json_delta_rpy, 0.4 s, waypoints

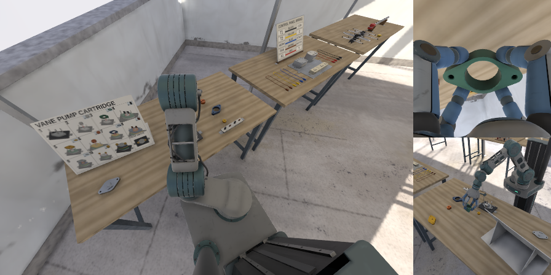R 660 2 93, 51 0 -86, 81 34 48, 59, tips 0 -38 157, 39 0 157, 0 40 157, -39 0 157. Base. Camera 5 134 719, 51 -23 -83, -41 -91 0

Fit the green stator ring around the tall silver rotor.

{"arm": {"position": {"x": -104.8, "y": 20.7, "z": 44.3}, "rotation": {"roll": -7.6, "pitch": 11.5, "yaw": 22.1}, "grip": 0.27, "thumb": {"thumb_x": 0.0, "thumb_y": 16.3, "thumb_z": -5.2}, "index": {"index_x": -26.0, "index_y": 0.0, "index_z": -9.9}, "middle": {"middle_x": 0.0, "middle_y": -26.9, "middle_z": -9.9}, "ring": {"ring_x": 25.2, "ring_y": 0.0, "ring_z": -9.8}}}
